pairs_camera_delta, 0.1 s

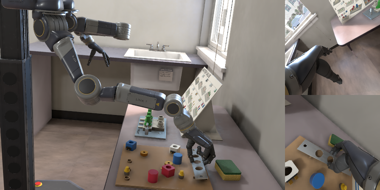R 206 240 1086, -8 96 28, 99 10 -6, 29, tips 14 25 123, 23 69 124, 6 69 124, -9 40 58, -21 40 53. L -276 -190 1828, -8 96 28, -99 -4 -12, 96, tips 15 12 123, 21 -106 124, 4 -106 125, -13 -107 122, -28 -104 102. Base. Camera 556, 8 -96 -28

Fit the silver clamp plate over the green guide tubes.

R: position x=-6 y=-36 z=+7 rotation rx=+0.0 ry=+0.0 rz=-0.1 grip=-15 thumb thumb_x=+4 thumb_y=+27 thumb_z=-8 index index_x=-1 index_y=-12 index_z=-3 middle middle_x=+0 middle_y=-14 middle_z=-4 ring ring_x=-1 ring_y=+1 ring_z=-1 little little_x=+0 little_y=+0 little_z=-1 | L: position x=+0 y=+0 z=+0 | base forward=+0 left=+0 turn_left=+0.0
